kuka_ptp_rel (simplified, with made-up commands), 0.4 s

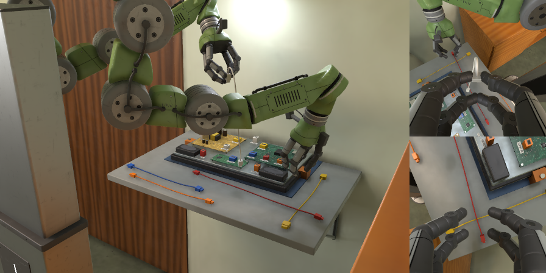R joints 39 -16 83 37 69 -140 35, 434 -407 135, 8 25 -96, 96 -29 0, 30, tips 19 -23 147, 18 23 147, -18 23 147, -18 -23 147. L joints -28 13 86 19 104 -148 77, 426 -171 352, -33 -55 -77, -85 52 0, 6, tips 18 9 145, 18 -13 145, -18 -4 145, -18 4 145. Torso joints 831. Base. Camera -490 -776 618, 74 55 -38, 59 -81 0

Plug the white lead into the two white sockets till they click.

R: PTP_REL {A1 -0.03, A2 0.14, A3 -0.11, A4 -0.06, A5 -0.04, A6 0.04, A7 -0.01}
R: GRIP(30.2)
L: PTP_REL {A1 -0.88, A2 -0.98, A3 0.06, A4 0.98, A5 -0.77, A6 0.64, A7 -0.46}
L: GRIP(0.0)
